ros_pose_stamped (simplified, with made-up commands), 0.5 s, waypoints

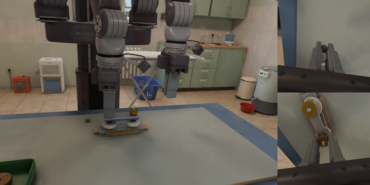R 472 -12 78, -1 0 -100, 98 -18 -1, 23. L 442 178 111, 1 0 -100, 100 1 1, 14. Base. Camera 952 -72 308, -90 26 -34, 26 96 6
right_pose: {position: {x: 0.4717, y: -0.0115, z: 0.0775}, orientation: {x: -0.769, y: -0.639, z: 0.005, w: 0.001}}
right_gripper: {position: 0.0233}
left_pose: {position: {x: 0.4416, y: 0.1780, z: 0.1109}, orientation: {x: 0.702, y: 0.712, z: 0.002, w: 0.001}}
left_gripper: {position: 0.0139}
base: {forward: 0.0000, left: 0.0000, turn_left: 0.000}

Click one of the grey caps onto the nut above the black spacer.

right_pose: {position: {x: 0.4715, y: -0.0114, z: 0.0784}, orientation: {x: -0.789, y: -0.615, z: 0.006, w: 0.001}}
right_gripper: {position: 0.0000}
left_pose: {position: {x: 0.4415, y: 0.1783, z: 0.1110}, orientation: {x: 0.702, y: 0.712, z: 0.000, w: 0.000}}
left_gripper: {position: 0.0000}
base: {forward: 0.0001, left: -0.0001, turn_left: 0.000}
